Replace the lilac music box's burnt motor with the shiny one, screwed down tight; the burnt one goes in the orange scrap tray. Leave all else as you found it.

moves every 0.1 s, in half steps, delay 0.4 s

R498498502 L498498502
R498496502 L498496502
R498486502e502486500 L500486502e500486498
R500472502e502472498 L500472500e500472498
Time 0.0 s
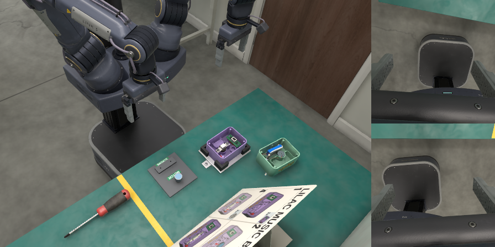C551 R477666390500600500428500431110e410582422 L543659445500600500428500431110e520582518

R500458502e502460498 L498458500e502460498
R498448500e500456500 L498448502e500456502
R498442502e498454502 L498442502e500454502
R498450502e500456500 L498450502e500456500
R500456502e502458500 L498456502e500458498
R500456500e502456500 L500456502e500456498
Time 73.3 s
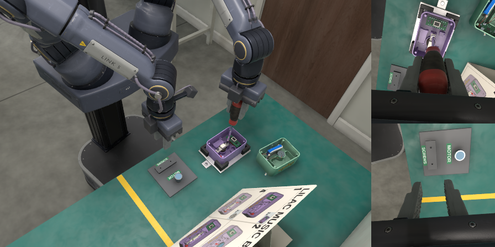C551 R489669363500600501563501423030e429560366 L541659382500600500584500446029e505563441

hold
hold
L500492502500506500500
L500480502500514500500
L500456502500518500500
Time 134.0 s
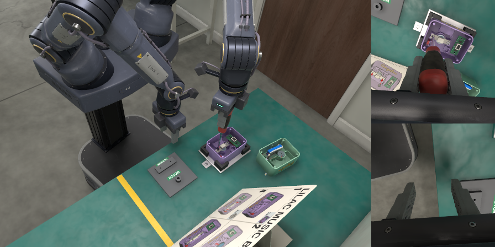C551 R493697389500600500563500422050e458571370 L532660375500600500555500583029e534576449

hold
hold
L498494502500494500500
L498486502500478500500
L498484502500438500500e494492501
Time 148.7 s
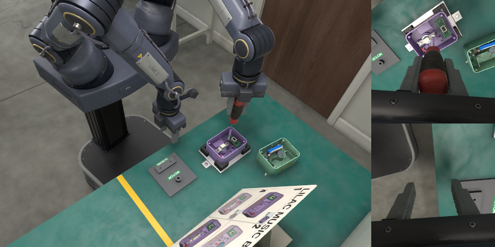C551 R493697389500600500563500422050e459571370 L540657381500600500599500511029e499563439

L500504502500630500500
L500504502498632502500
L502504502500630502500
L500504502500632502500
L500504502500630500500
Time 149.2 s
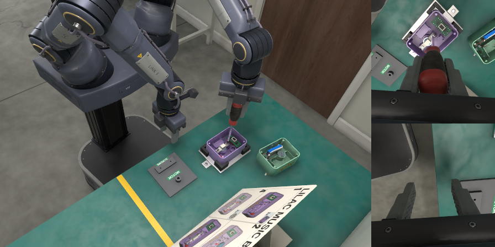C551 R493697389500600500563500422050e459571370 L540659381501600500594500467029e503563440

L500504502498628500500
L500504502500630500500
L500504502500630500500
L500504500500630500500
L500504502500630500500
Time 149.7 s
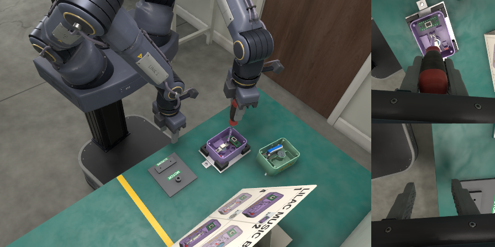C551 R493697389500600500563500422050e459571370 L541659381500600500510500401029e513563445

L498504502500630500500
L498504502498628500500
L498504502500630500500
L498504502500630500500
L498504502500632500500
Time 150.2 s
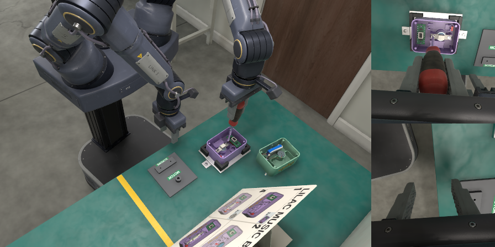C551 R493697389500600500563500422050e459571370 L540659381500600500414500448029e522565449

L498504502500630500500
L498504502500630500500
L500504502498628500500
L501504504498632502500
L501504504498628500500
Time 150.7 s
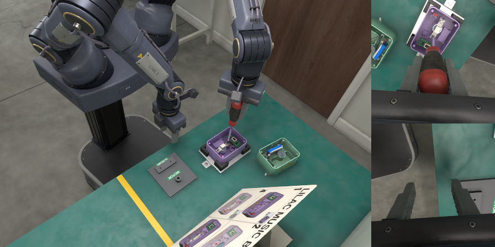C551 R493697389500600500563500422050e459571370 L540659381500600500416500555029e529569452

L498504502500628500500e532528510
L498504502500632500500
L500504502500632500500
L501504504498630502500
L500504502498620502500
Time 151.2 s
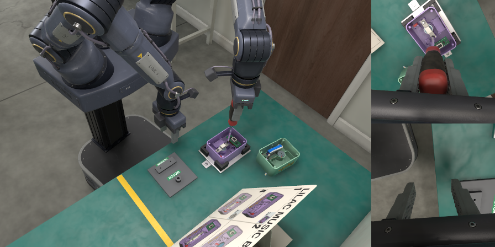C551 R493697389500600500563500422050e459571370 L540659381500600500502500600029e536573455

L500504502500578500500
L498504502500534500500
hold
hold
L500494502500494500500
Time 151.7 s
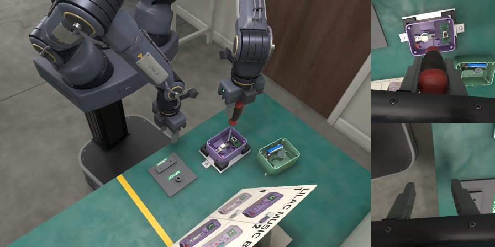C551 R493697389500600500563500422050e459571370 L540659382500600500595500533029e542579457

L500486500500478500500
L498484500500438500500
L496490501500400500500
L498494500500378500500
L500496500498376500500
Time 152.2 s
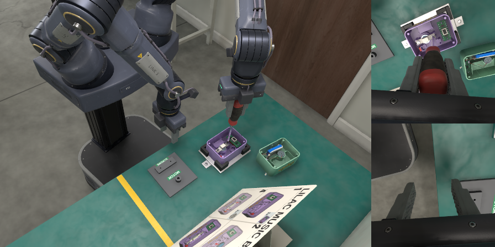C551 R493697389500600500563500422050e459571370 L540659382500600500598500520029e543580457

L500498502500374500500e483486494
L498498502500372500500
L498498500500372500500
L498498500500372500500
L498498500500374500500
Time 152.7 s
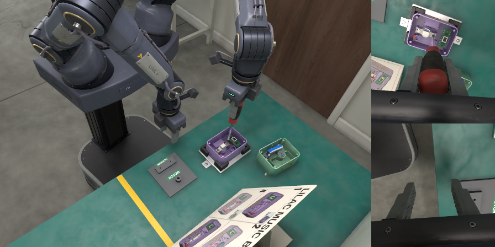C551 R493697389500600500563500422050e459571370 L540657381500600500552500585029e538575456

L500498500500376500500
L500498500502372500500
L500498502502372500500
L500498502500372500500
L500498502500372500500
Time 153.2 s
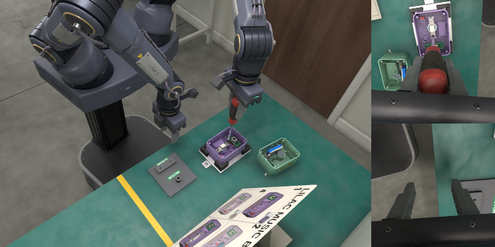C551 R493697389500600500563500422050e459571370 L540657381500600500446500584029e532570454

L500498502500372500500
L500498502500374500500
L498498502500374500500
L499498504500376500500
L499500504500372500500
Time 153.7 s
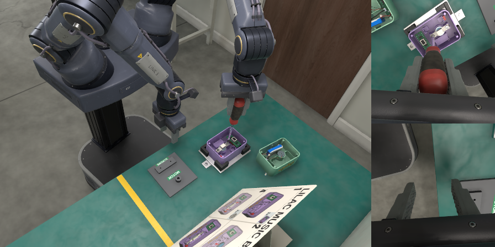C551 R493697389500600500563500422050e459571370 L541657381500600500401500487029e525566451

L498500502500372500500
L498498502500372500500
L498498502500372500500
L499498504500372500500
L499498504500376500500
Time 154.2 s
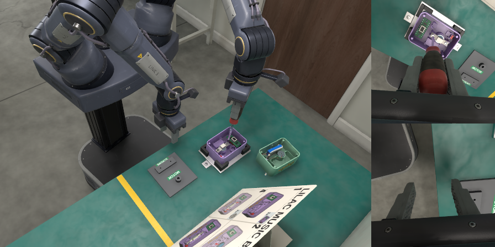C551 R493697389500600500563500422050e459571370 L541657381500600500468500405029e517563448

L498498502500372500500
L496498502500374500500
L496498501500374500500
L498500502500382500500
L498508502502430500500
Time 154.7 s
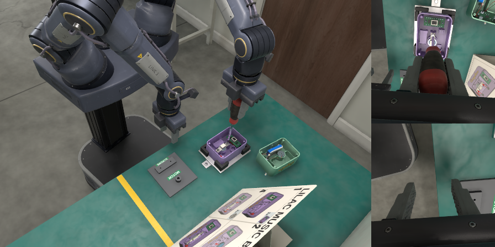C551 R493697389500600500563500422050e459571370 L541657381500600500572500431029e507562443

L500514502502486500500
L500512502500552500500
L500506502498600500500e538496517
L500504502498624500500
L500504502498630500500
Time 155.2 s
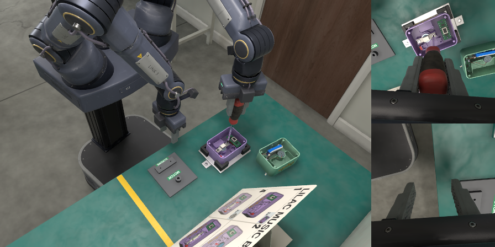C551 R493697389500600500563500422050e459571370 L540658381500600500598500521029e499564438

L500504502500630500500
L500504502500630500500
L500504502500630500500
L500504502498630502500
L500504502500630502500
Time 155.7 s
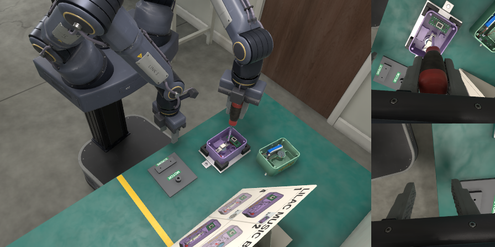C551 R493697389500600500563500422050e459571370 L540659381500600500590500456029e506563441

L500504500500630500500
L500504500500630500500
L500504502498632500500
L500504502498632500500
L498504500500632500500
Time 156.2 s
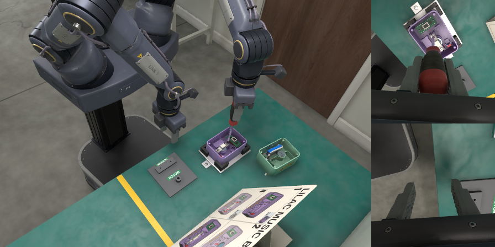C551 R493697389500600500563500422050e459571370 L541659381500600500488500401029e515564446

L498504500500630500500
L498504502500630500500
L498504502498630500500
L498504502498632500500
L498504502500628500500
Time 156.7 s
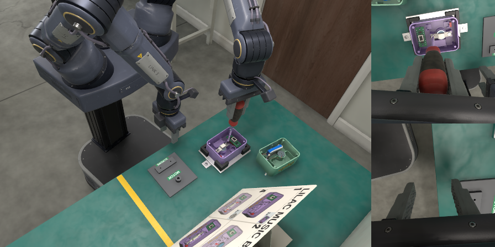C551 R493697389500600500563500422050e459571370 L541659381500600500405500468029e524566450

L498504502500632500500
L498504502500628500500
L499504504498630500500e536528514
L499504504498628500500
L501504504500632502500
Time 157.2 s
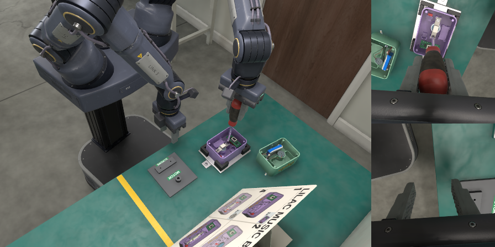C551 R493697389500600500563500422050e459571370 L540659381500600500431500572029e531570453

L500504502500628500500
L500504502500632500500
L500504502498628500500
L500504502500622502500
L500504502498578500500
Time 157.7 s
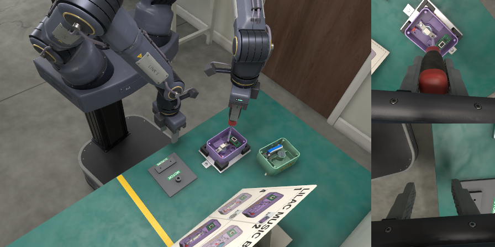C551 R493697389500600500563500422050e459571370 L540659381500600500534500594029e538575456

L500504502498534500500
hold
hold
L498494500500492500500
L498486500500478500500
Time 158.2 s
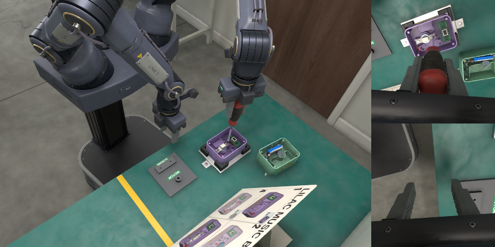C551 R493697389500600500563500422050e459571370 L540659381500600500598500522029e543580457

L498484502500440500500
L498490502500400500500
L498494500500378500500
L498496500500372498500e483482492
L498498500500374498500
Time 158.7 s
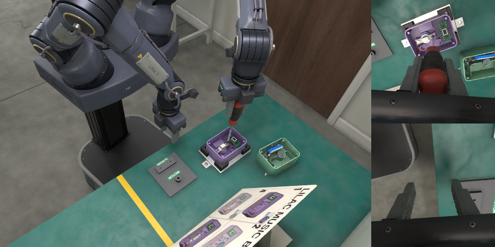C551 R493697389500600500563500422050e459571370 L540659381500600500597500525029e543580457

L498500500500372500500
L500498500500374500500
L500496500500372500500
L498498500500374500500
L498498502500370500500
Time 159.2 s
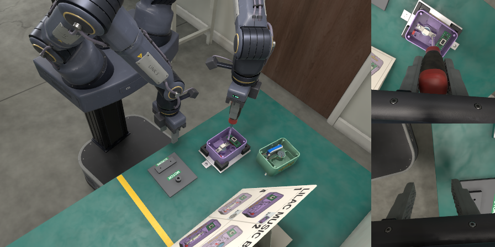C551 R493697389500600500563500422050e459571370 L540657381500600500531500595029e538575456

L500498502500374500500
L500498502500372500500
L500498502500374500500
L498498502500372500500
L498498502500374500500
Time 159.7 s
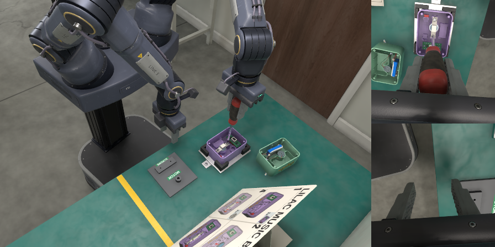C551 R493697389500600500563500422050e459571370 L540658381500600500437500577029e532570454

L500498502500376500500
L500498502500374500500
L500498502500372500500
L498500502500374500500
L498498502500374500500
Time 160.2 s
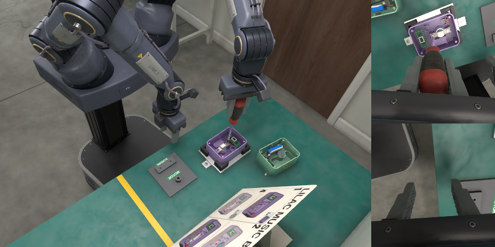C551 R493697389500600500563500422050e459571370 L540658381500600500406500465029e524566451

L499498504500372500500
L498498502500374500500
L498500502500374500500
L498498502500372500500
L499498504500374500500
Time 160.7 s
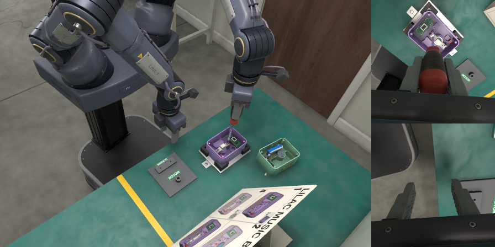C551 R493697389500600500563500422050e459571370 L541658381500600500490500400029e515563447

L496498502500376500500
L496500502500374500500e469506482
L498500502500382500500
L500508502500428500500
L498514502500486498500
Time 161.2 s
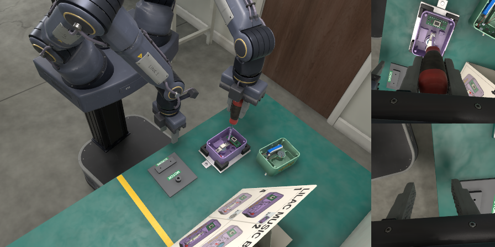C551 R493697389500600500563500422050e459571370 L541658381500600500585500448029e506562442

L500512502500552498500
L500506502500600500500
L502504502500622502500
L500504502500628502500
L500504502498630500500
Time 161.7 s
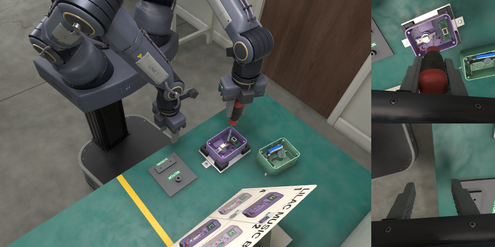C551 R493697389500600500563500422050e459571370 L540659382500600500598500519029e500564439

L500504502498630500500
L500504502500630500500
L500504500500630500500
L500504500500632500500
L500504502500630502500
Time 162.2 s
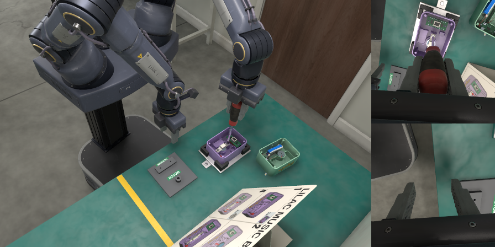C551 R493697389500600500563500422050e459571370 L540659381500600500570500429029e509563443

L500504502498628502500
L498504502498630500500
L498504500498630500500
L498504500500632500500
L498504500500632500500
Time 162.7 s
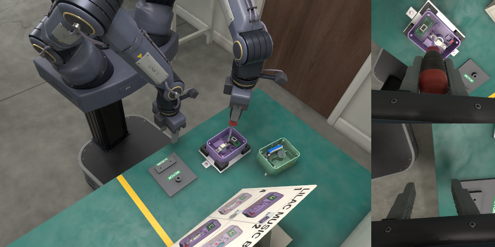C551 R493697389500600500563500422050e459571370 L541659381500600501465501406029e518565447

L498504502498632500500
L498504502498628500500
L498504502500630500500
L498504502500630500500
L498504502500632500500
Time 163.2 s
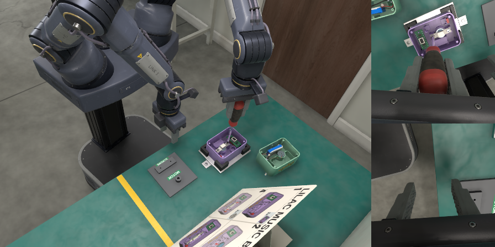C551 R493697389500600500563500422050e459571370 L540660381500600501400500491029e526567450

L498504502498628500500
L498504502500630500500e536528512
L500504502500630502500
L500504502500628502500
L501504504498630502500
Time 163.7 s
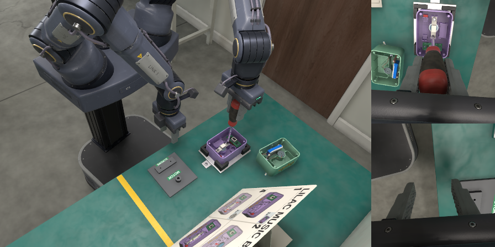C551 R493697389500600500563500422050e459571370 L540660381500600500439500579029e533571453

L499504504498628500500
L500504502498628500500
L500504502500620500500
L500504502500580502500
L500504502500536500500
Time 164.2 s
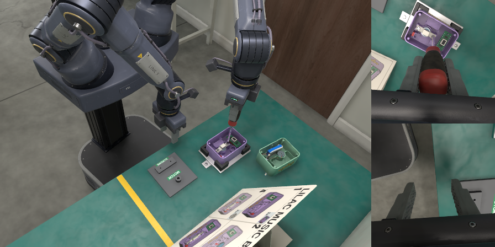C551 R493697389500600500563500422050e459571370 L540660381500600500555500583029e540577456

hold
hold
L500494502500492500500
L498486502500478500500
L498484502498438500500
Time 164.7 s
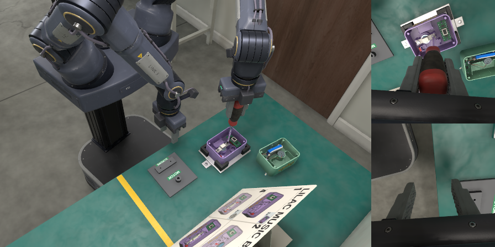C551 R493697389500600500563500422050e459571370 L540660381500600500598500519029e544581457

L498490500498400500500
L498496500500380500500
L498496500500374500500e481484490
L498496500500374500500
L498498500500372500500
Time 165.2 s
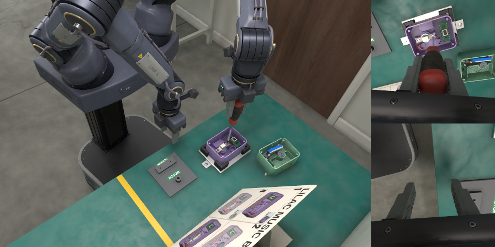C551 R493697389500600500563500422050e459571370 L540658382500600500593500537029e543579458

L498498500500372500500
L498498502500374500500
L500498502500372500500
L500498500500372500500
L500498500500372500500
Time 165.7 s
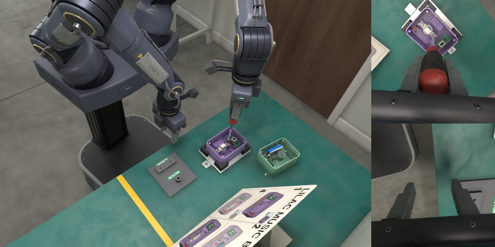C551 R493697389500600500563500422050e459571370 L540658381500600500509500600029e537574456

L500498502500372500500
L500498502500372500500
L498498502500374500500
L498498502500374500500
L498498502500374500500
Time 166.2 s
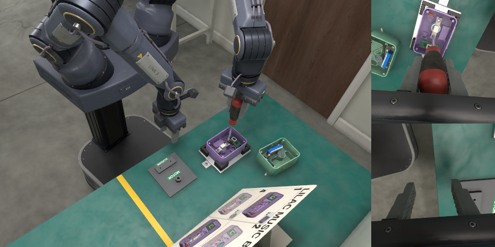C551 R493697389500600500563500422050e459571370 L540658381500600500415500552029e530569453

L500498502500372502500e478494487
L500498502500370500500
L501500504500374500500
L498500502500372500500
L498498502500372500500
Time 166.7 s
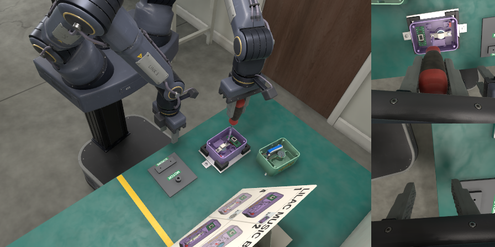C551 R493697389500600500563500422050e459571370 L541658381500600500416500447029e522565450

L498498502500374500500
L499498504500374500500
L499498504500372500500
L498498502500372498500
L496498502500376498500
